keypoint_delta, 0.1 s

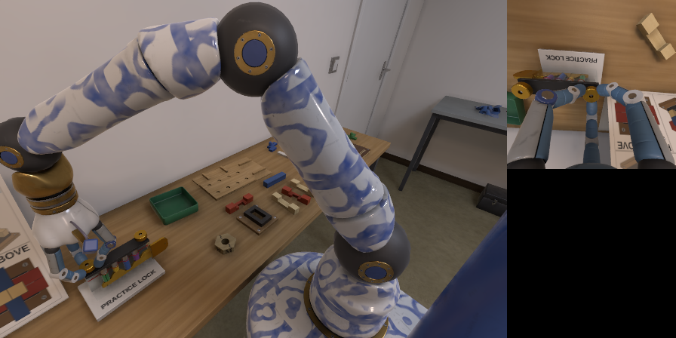R -293 422 304, 1 100 0, -92 0 -38, 19, tips 0 -18 146, 15 9 146, -15 9 146. Base. Camera 529, 3 54 84, 100 -5 0

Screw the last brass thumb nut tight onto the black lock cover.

R500499500490500484514501517t500515493i479489487m521485486 B500500500
